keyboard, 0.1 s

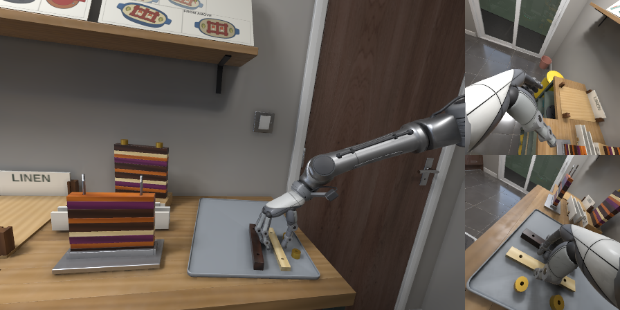R 154 356 544, 1 99 -13, -100 0 -7, 29, tips 15 28 134, 25 73 136, 6 73 135, -11 74 131. L -369 15 164, -12 59 80, 86 -33 38, 104, tips 9 10 133, 25 -112 135, 7 -113 135, -11 -113 131. Base. Camera 386, 2 21 98, 100 -9 0

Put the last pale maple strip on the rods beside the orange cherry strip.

R> d3
